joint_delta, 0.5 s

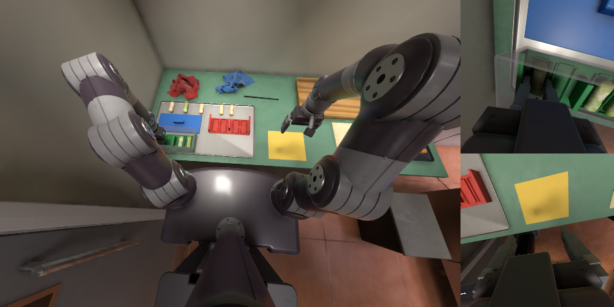R joints 10 -2 26 119 0 37 -10, 338 -238 218, 0 0 -100, 0 -100 0, 94. L joints 36 27 42 99 -51 10 18, 319 414 34, -1 16 -99, 5 -99 -16, 29. Torso joints 775. Base. Camera -3 5 775, 36 3 -93, 8 -100 0

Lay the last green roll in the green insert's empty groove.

L485492357623618522395501
